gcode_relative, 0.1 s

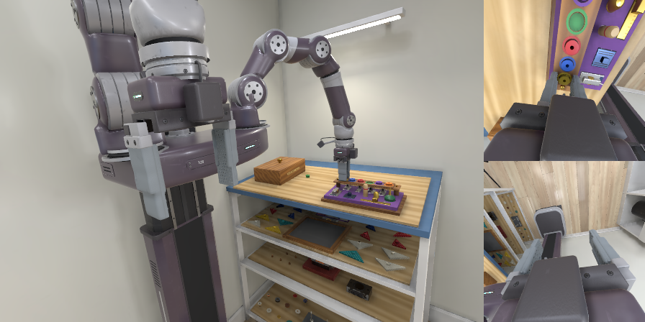R 332 -246 315, 0 0 -100, 0 -100 0, 94. L 244 527 83, 0 0 -100, 1 -100 0, 28. Base. Camera 551 -401 405, -66 72 -23, 75 65 -11

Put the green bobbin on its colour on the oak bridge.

T2 G91 G1 X-12.6 Y7.6 Z7.6 A0.0 B0.1 C1.4 S28.4
